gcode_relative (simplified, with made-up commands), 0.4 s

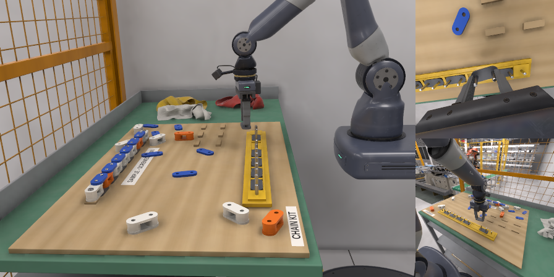R 445 10 104, 1 0 -100, 15 -99 0, 44. Base. Camera 398 1256 422, 13 -95 -29, -99 -12 -5

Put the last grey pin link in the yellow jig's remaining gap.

G91 G1 X-28.1 Y21.2 Z-34.5 A0.1 B-0.1 C-7.3 S35.1
